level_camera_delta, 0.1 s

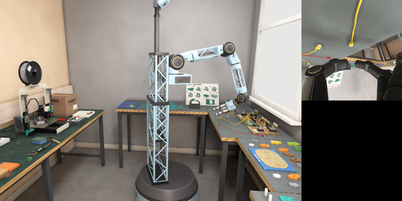R 726 565 2020, -44 68 59, -86 -12 -50, 15, tips 0 -21 158, 30 125 157, 0 18 160, -30 116 165. Base. Camera 635, 0 21 98, 100 0 0

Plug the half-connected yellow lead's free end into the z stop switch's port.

R500500500500500500500t500500500i500500501m500500501r500506495 B500500500
